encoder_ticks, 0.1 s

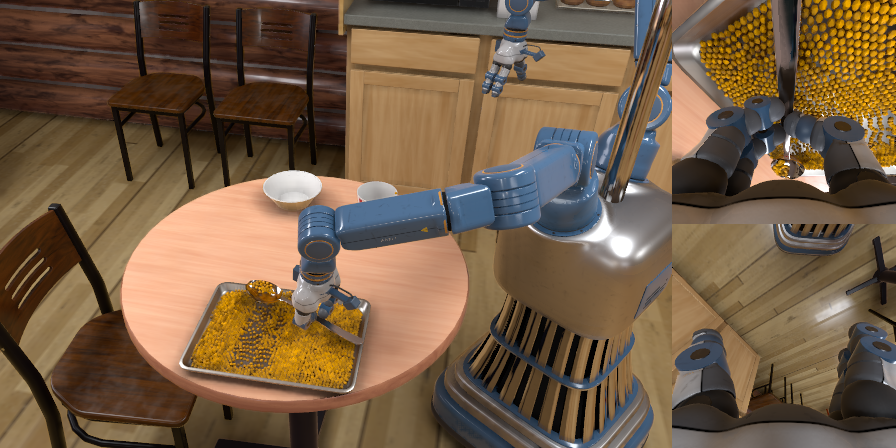R joints -19 12 -8 117 -21 57 -67, 389 -159 947, 0 0 -100, 0 100 0, 115, tips 0 -72 116, 15 70 117, -15 70 117. L joints 111 55 75 68 -55 74 -123, 192 713 802, 18 -9 -98, -26 96 -14, 0, tips 0 12 108, 15 -9 112, -15 -9 112. Torso joints 61. Camera -472 1285 1635, 59 -56 -58, -68 -73 0
1833,2186,1952,3374,1804,2698,1288,115,0,-72,116,15,70,117,-15,70,117,3307,2675,2904,2820,1424,2885,648,0,0,12,108,15,-9,112,-15,-9,112,61

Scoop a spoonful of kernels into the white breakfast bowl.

1833,2186,1952,3375,1804,2698,1288,115,0,-72,116,15,70,117,-15,70,117,3289,2642,2920,2844,1447,2912,648,0,0,10,106,15,-6,110,-15,-7,110,61
